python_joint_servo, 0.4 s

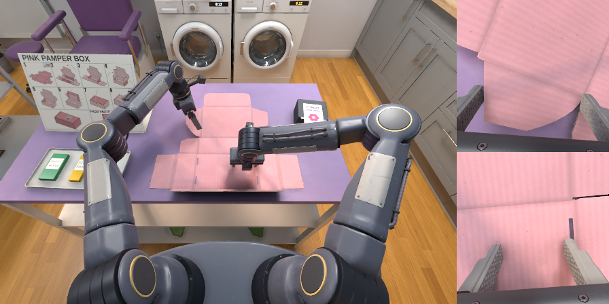R joints 20 65 55 112 -97 68 87, 461 -61 17, 28 0 -96, 0 -100 0, 70. L joints 19 80 72 45 -76 86 -48, 665 135 56, 2 -26 -97, -95 -29 6, 110. Torso joints 489. Base. Head 0 55. Camera 44 0 692, 57 0 -82, 0 -100 0
right.servo_j([0.354, 1.134, 0.964, 1.952, -1.688, 1.191, 1.510])
right.gripper.move(0.070)
left.servo_j([0.326, 1.402, 1.264, 0.790, -1.323, 1.496, -0.840])
left.gripper.move(0.110)
torso.move(0.489)
base.move(0.000, 0.000, 0.000)
head.move(-0.001, 0.960)

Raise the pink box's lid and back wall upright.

right.servo_j([0.355, 1.158, 0.939, 1.945, -1.716, 1.178, 1.514])
left.servo_j([0.323, 1.349, 1.298, 0.834, -1.289, 1.540, -0.646])
head.move(0.001, 0.958)
